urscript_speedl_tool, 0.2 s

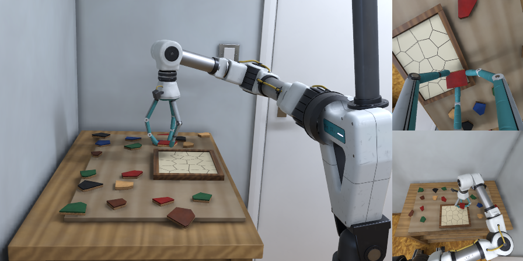R -83 401 1383, 0 100 0, -65 0 76, 46, tips 0 -29 199, 25 15 199, -26 15 199. Base. Camera 476, 1 25 97, 100 -4 0

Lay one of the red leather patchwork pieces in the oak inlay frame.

speedl(in_tool([-0.037, 0.045, 0.051, -0.01, 0.00, -0.58]), a=5)
rq_move(209)
set_thumb([0.000, 0.000, 0.000])
set_index([0.000, 0.000, 0.000])
set_middle([0.000, 0.000, 0.000])
set_base([0.000, 0.000, 0.00])
